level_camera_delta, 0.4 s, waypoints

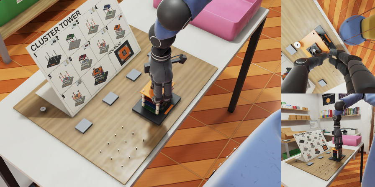R 58 949 755, -1 100 1, 27 1 -96, 5, tips 0 -14 177, 15 13 178, -15 13 179. Camera 1088, 0 78 62, 100 0 0

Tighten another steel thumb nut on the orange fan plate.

R504503500500590499498t500503499i500501500m500500499
